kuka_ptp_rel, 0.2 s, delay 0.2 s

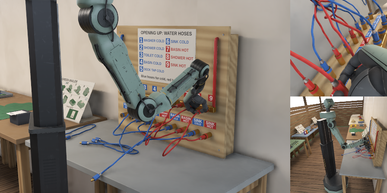R joints -19 22 99 26 -98 -103, 610 263 240, 55 1 -84, -44 85 -28, 3, tips 22 40 127, 24 71 130, 8 55 75, -14 52 67. Torso joints 781. Base. Camera -115 -1353 683, 26 95 -20, 96 -26 -1

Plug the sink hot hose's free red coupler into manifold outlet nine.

GRIP(0.0)
